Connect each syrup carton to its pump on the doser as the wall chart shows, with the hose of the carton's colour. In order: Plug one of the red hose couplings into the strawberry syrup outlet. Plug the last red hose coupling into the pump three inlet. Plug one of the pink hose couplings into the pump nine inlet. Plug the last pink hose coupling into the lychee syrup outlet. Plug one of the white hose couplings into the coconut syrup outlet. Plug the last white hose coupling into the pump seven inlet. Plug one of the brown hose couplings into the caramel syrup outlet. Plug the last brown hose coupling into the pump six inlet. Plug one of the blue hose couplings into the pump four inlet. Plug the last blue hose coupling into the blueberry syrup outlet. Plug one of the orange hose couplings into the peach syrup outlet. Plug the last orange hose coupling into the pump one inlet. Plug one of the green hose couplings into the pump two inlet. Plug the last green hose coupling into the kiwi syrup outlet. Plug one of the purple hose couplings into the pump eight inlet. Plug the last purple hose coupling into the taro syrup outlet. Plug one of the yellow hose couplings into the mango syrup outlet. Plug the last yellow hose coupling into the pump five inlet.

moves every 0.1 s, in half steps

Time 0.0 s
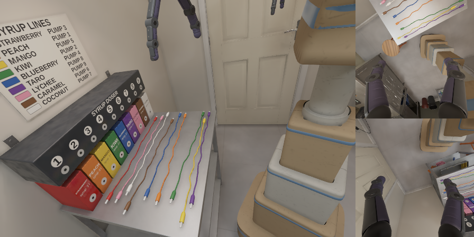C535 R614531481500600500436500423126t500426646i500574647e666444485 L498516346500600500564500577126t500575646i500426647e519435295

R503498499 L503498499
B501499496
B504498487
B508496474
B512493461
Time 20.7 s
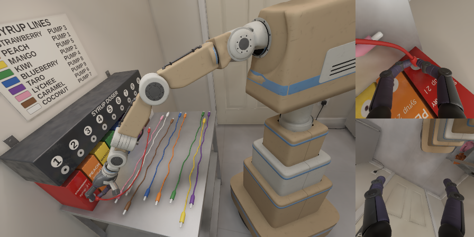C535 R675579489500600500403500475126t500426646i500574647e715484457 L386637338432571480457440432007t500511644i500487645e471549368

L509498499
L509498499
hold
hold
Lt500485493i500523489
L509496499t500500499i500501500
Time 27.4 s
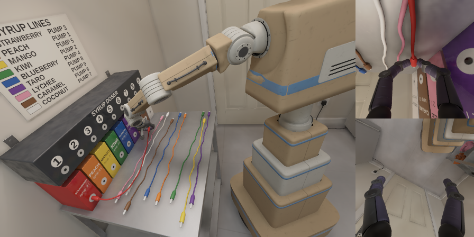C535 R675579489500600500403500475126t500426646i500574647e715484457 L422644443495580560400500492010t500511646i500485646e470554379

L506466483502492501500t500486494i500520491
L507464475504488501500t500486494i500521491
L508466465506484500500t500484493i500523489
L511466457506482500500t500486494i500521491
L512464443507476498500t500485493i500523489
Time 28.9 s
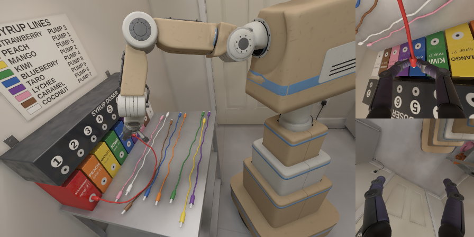C535 R675579489500600500403500475126t500426646i500574647e715484457 L422608390454574549434509425008t500509645i500485646e473510377

L480432419499464496500
L479436427498464495500
L476440434496462494500t500474484i500540474
L473452450494464494500t500480489i500533482e513468528
L470466466494468494500t500485493i500525488
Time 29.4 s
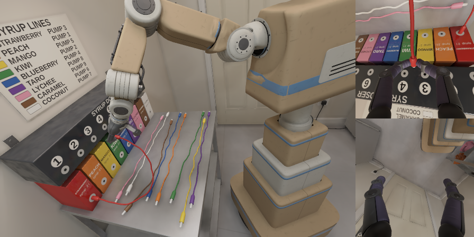C535 R675579489500600500403500475126t500426646i500574647e715484457 L415592372444577530464510407008t500510645i500485646e477500381

L463480485493476495500t500488494i500521490
L461488497494484498500
L470494502496490499500t500485493i500523489
L482496502t500486493i500522490
L493496502t500486494i500521491
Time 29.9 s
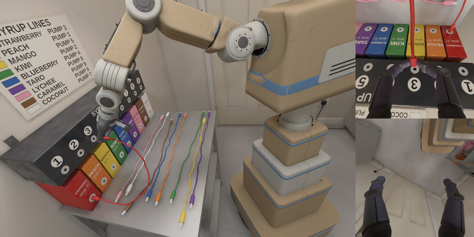C535 R675579489500600500403500475126t500426646i500574647e715484457 L407590370443580519477507403009t500511646i500485646e477499385

L498498499
hold
hold
L503496499
hold
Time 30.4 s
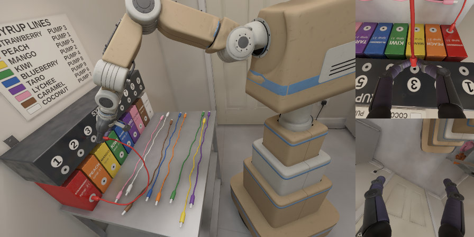C535 R675579489500600500403500475126t500426646i500574647e715484457 L406590370443580519477507403009t500511646i500485646e477499385

hold
hold
L489496500499502496500
L478496503498504489500
L475496504
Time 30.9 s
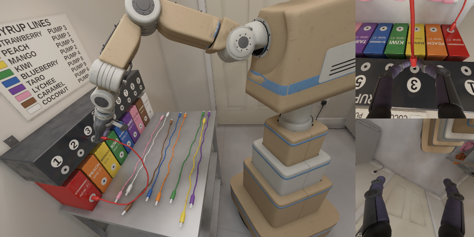C535 R675579489500600500403500475126t500426646i500574647e715484457 L404591371446582520476507403009t500511646i500485646e477500384

L480494503
L484496503
L483496505
L484496503
L486496504
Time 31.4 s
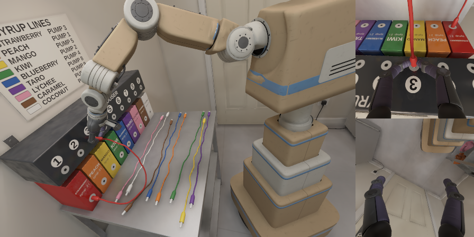C535 R675579489500600500403500475126t500426646i500574647e715484457 L398590372448583519476507403009t500511646i500485646e475503382

L488496504t500483491i500526487
L488498504t500480490i500530484
L490498503t500477487i500534480
L489496502t500475485i500537477
L486496504t500472483i500540473
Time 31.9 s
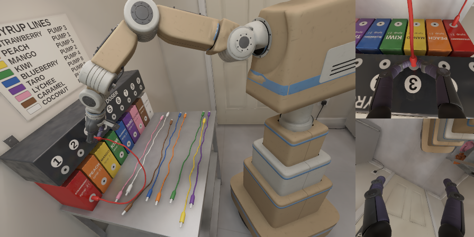C535 R676579489500600500403500475126t500426646i500574647e715484457 L397590372448583519476507403008t500510645i500486645e475504382

L483498505t500472482i500542471
L478500507i500542472
L474500508
L476500507
L481498506
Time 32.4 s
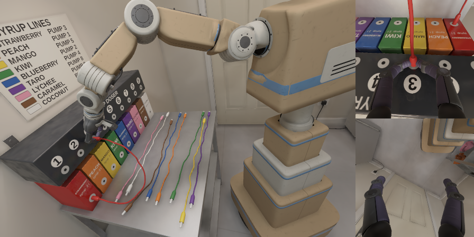C535 R676579489500600500403500475126t500426646i500574647e715484457 L395591373449584519476507403007t500509645i500486645e474506381

L488498504
L497498503e500498511
L504496501
L509496499
hold
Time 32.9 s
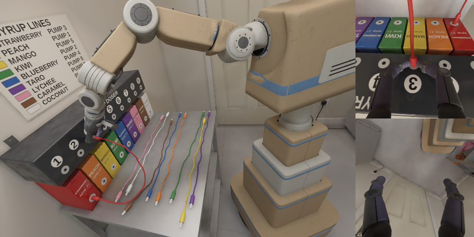C535 R675579489500600500403500475126t500426646i500574647e715484457 L396591373447583519476507403007t500510645i500486645e474504383

hold
hold
L507494498t500484492i500523489
L510492497t500500499i500501500
L517488495t500502500i500498500
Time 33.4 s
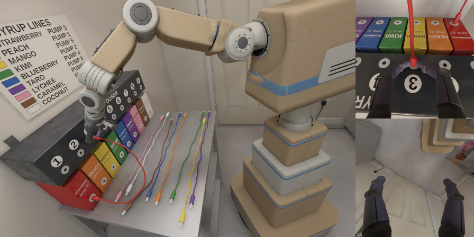C535 R675579489500600500403500475126t500426646i500574647e715485457 L396590373447583519475507403008t500510645i500486646e475504383

L524482492t500503500i500496500
L538478488500502500500t500512500i500489500
L553476483500504500500t500517501i500488501
L569478478500504500500
L585482475501504498500
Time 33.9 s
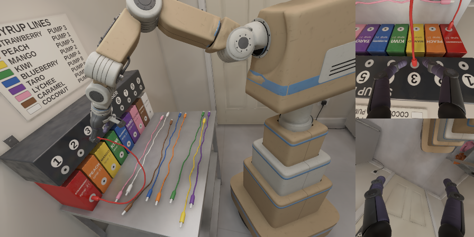C535 R675579489500600500403500475126t500426646i500574647e715484457 L407586369447583520474507404037t500527646i500474646e479497384

L598488473499506497500i500497500e520470509
L605494473498508499500e515478505
L609502475498510499500i500499500
L609514479500512500500
L603530490500518500500
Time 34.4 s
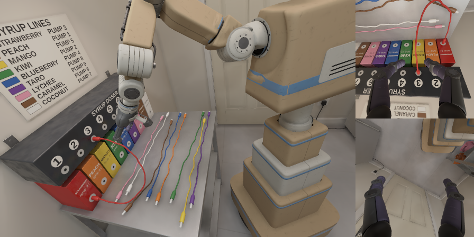C535 R675579489500600500403500475126t500426646i500574647e715484457 L431585364448583522468505405042t500529646i500471646e483490384

L594548503497522501500
L576564525496528505500
L556572545497534508500
L539574565499538508500
L524566576499538508500
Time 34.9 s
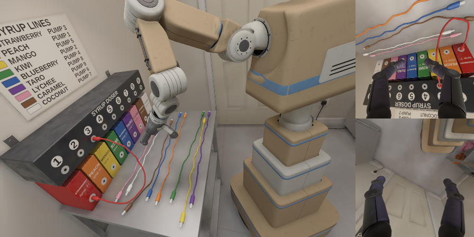C535 R675579489500600500403500475126t500426646i500574647e715484457 L452603373452581534443501418042t500529646i500471646e478500373

L519558585500538511500
L514554592500538511500
L510548593501536509500
L509546596503536510500
L506542598503536510500
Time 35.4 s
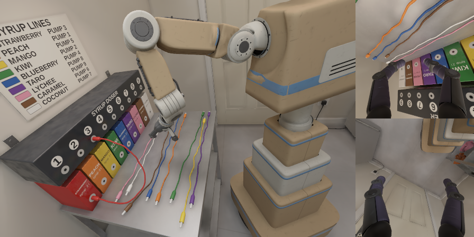C535 R675579489500600500403500475126t500426646i500574647e715484457 L454618398459576550419494442042t500529646i500471646e473512371

L503540599504538508500
L501538600504538506500
L496536601502538505500
L493532599501536503500
L490530600501536503500
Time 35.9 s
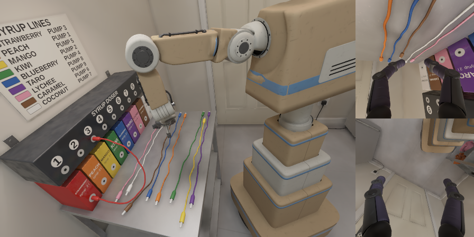C535 R675579489500600500403500475126t500426646i500574647e715484457 L453629426474572564404491472042t500529646i500471646e470523371

L488530602500538500500
L482526600496536499500
L477520596495534496500
L476516587491530495500
L477510572489526494500
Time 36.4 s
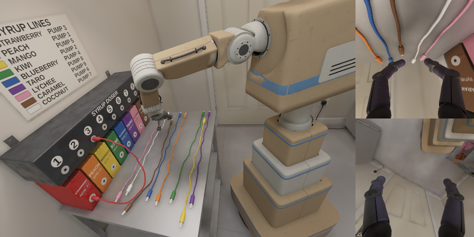C535 R675579489500600500403500475126t500426646i500574647e715484457 L448636453498574567400492505042t500529646i500471646e468540374

L479504558489522496500
L478500550487518495500
L480500546487514495500
L484498539489510496500
L485498535491508497500
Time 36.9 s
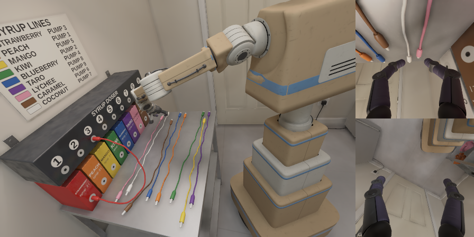C535 R675579489500600500403500475126t500426646i500574647e715484457 L442637465511579561402498520042t500529646i500471646e469556388

L489498524
L493498513
L497498503497500501500
hold
hold
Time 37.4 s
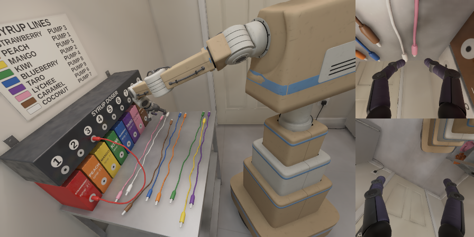C535 R675579489500600500403500475126t500426646i500574647e715484457 L440638470514581557403500523042t500529646i500471646e470557398

hold
L503496499
hold
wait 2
L500514500500502500500t500495500i500505500
L495530502
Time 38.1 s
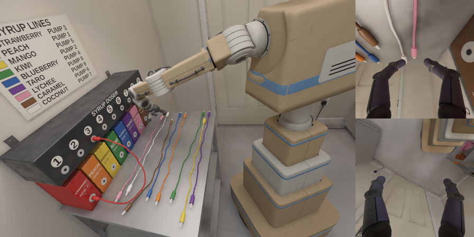C535 R675579489500600500403500475126t500426646i500574647e715484457 L439639470514581557403500523040t500528646i500472646e471558400

L494532504503502499500t500495500i500505500
L495522502502502501500t500495500i500505500
L497512501t500495500i500505500
L501506498t500495500i500505500
L503504499t500495500i500505500
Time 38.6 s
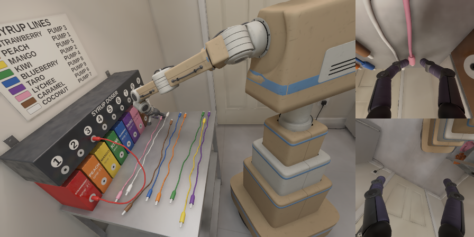C535 R675579489500600500403500475126t500426646i500574647e715484457 L438645471515580558403500525023t500520646i500480646e475562410

L503504497t500495500i500505500
L503504499t500495500i500505500
L503504497t500495500i500505500
Lt500496500i500505500
L505500498t500497499i500505498
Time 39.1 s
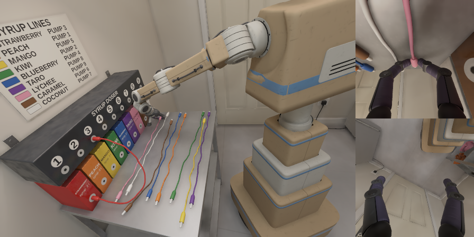C535 R675579489500600500403500475126t500426646i500574647e715484457 L437646471514580558403500525013t500514646i500485647e476563412

Lt500491496i500514494
L505498498t500486493i500522490
L507494498t500485492i500522489
L505488498t500484493i500522489
L503482497t500490496i500516494
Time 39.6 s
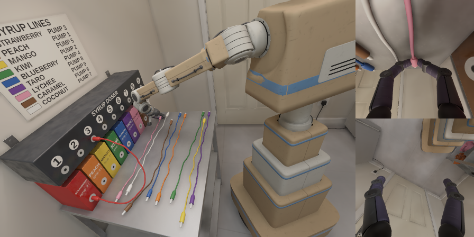C535 R675579489500600500403500475126t500426646i500574647e715484457 L438645472515580558403500525009t500512645i500487646e475562411

L503480497t500494498i500510497
L505486498
Li500510496
hold
hold
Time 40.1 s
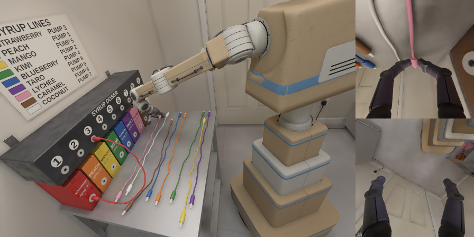C535 R675579489500600500403500475126t500426646i500574647e715484457 L438644471515581557403500525010t500513646i500486646e474561409

L505490498t500489495i500516493
L506484496500498500500t500485493i500521490
L509476493501494498500e489498464
L511470487501490498500i500521490
L511462481501484496500
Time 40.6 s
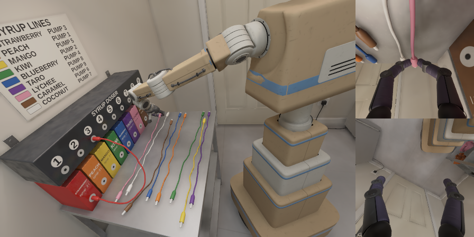C535 R675579489500600500403500475126t500426646i500574647e715484457 L439639470512580558402501519009t500512645i500487646e472560400

L509456474504476495500t500484493i500523489
L510452472506470496500t500481491i500528486
L512450472506468496500t500484493i500524489
L514448477508466494500t500482491i500528485
L517446483508464494500t500485493i500524489
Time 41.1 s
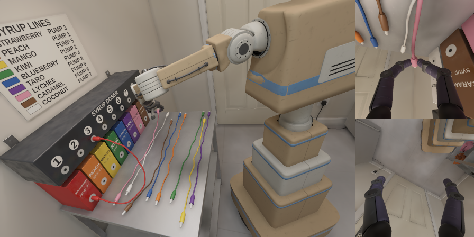C535 R675579489500600500403500475126t500426646i500574647e715484457 L440628464498578563400504493009t500512645i500487646e469549377

L524444492509466493500
L525440500507466492500i500522489
L519430507507464492500i500523489
L511424512506462494500t500481491i500528485e509432510
L503424520505464493500t500482491i500527486e509448510
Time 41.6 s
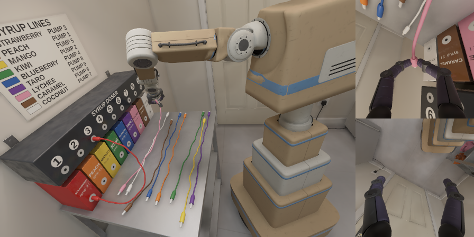C535 R675579489500600500403500475126t500426646i500574647e715484457 L444610466480574564410511459009t500512645i500487646e469522379

L498426529503466492500t500485493i500523489e507462515
L498438529500468494500i500522489
L501454522498472495500t500486494i500521490
L504464518498472495500
L505470515498470495500
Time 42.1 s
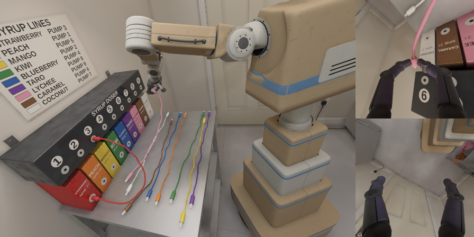C535 R675579489500600500403500475126t500426646i500574647e715484457 L443598472468576557424515437009t500512646i500487646e470514385

L506472513500468494500
L506476513500468494500
L505480510499472496500
L504486508499478497500
L502488505501482498500
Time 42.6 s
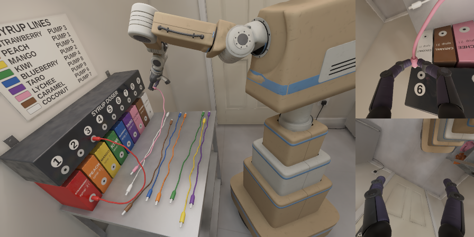C535 R675579489500600500403500475126t500426646i500574647e715484457 L443593475457578546445518419009t500512646i500487646e473507396

L501488504501482498500
L498490506501480496500
L497490508501478496500
L493490508501476498500
L488490511501474498500
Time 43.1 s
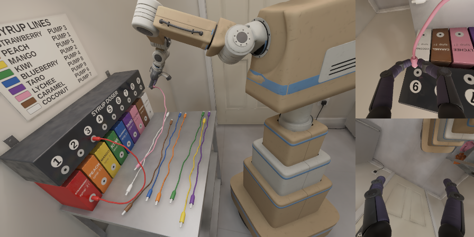C535 R675579489500600500403500475126t500426646i500574647e715484457 L442591477451578538462520410009t500512646i500487646e476504404

L483492511501474496500
L479492512501478496500
L478494509501488498500
L482496504500494500500
L491496501
